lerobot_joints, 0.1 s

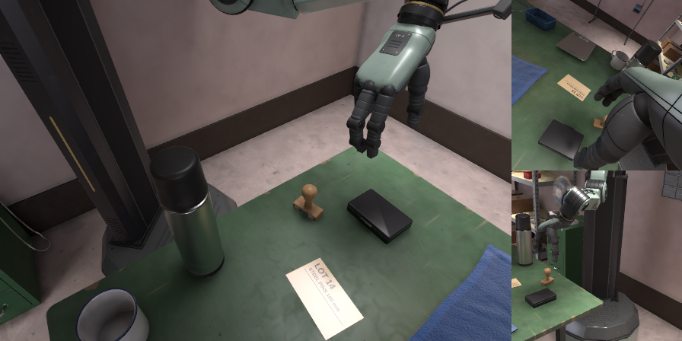R joints 8 41 61 -36 -114 118, 672 -206 208, 14 -9 -99, -69 -72 -3, 97, tips 20 -2 149, 30 114 150, 8 115 150, -13 48 80. Torso joints 685. Camera 554 -683 550, -19 70 -69, 98 21 -6
{"j1.pos": 7.5, "j2.pos": 41.1, "j3.pos": 61.3, "j4.pos": -36.2, "j5.pos": -113.9, "j6.pos": 118.0, "grip.pos": 85, "thumb_x.pos": 19.8, "thumb_y.pos": -2.0, "thumb_z.pos": 148.7, "index_x.pos": 30.2, "index_y.pos": 114.4, "index_z.pos": 150.1, "middle_x.pos": 7.9, "middle_y.pos": 114.7, "middle_z.pos": 149.8, "ring_x.pos": -13.0, "ring_y.pos": 48.3, "ring_z.pos": 79.8, "t1.pos": 685.4}

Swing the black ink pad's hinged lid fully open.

{"j1.pos": 7.5, "j2.pos": 45.8, "j3.pos": 52.6, "j4.pos": -34.2, "j5.pos": -112.1, "j6.pos": 120.3, "grip.pos": 84, "thumb_x.pos": 19.7, "thumb_y.pos": -2.0, "thumb_z.pos": 148.6, "index_x.pos": 30.3, "index_y.pos": 113.9, "index_z.pos": 150.0, "middle_x.pos": 8.0, "middle_y.pos": 114.5, "middle_z.pos": 149.8, "ring_x.pos": -13.0, "ring_y.pos": 48.3, "ring_z.pos": 79.6, "t1.pos": 685.3}
